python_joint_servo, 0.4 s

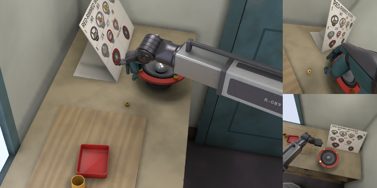R joints 9 87 130 -26 -60 47, 736 -163 146, -1 1 -100, 67 -74 -1, 25, tips 15 27 121, 24 67 123, 7 68 123, -9 31 78, -18 32 70. Torso joints 703. Base. Camera 366 818 1059, 23 -68 -70, -92 -37 7
arm.servo_j([0.152, 1.511, 0.130, -0.449, -1.040, 0.822])
arm.gripper.move(0.025)
arm.move_thumb(0.015, 0.027, 0.121)
arm.move_index(0.024, 0.067, 0.123)
arm.move_middle(0.007, 0.068, 0.123)
arm.move_ring(-0.009, 0.031, 0.078)
arm.move_little(-0.018, 0.032, 0.070)
torso.move(0.703)
base.move(0.000, 0.000, 0.000)

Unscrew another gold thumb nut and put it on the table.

arm.servo_j([0.125, 1.514, 0.198, -0.650, -1.448, 1.489])
arm.move_middle(0.006, 0.067, 0.123)
arm.move_ring(-0.009, 0.031, 0.077)
arm.move_little(-0.018, 0.033, 0.070)
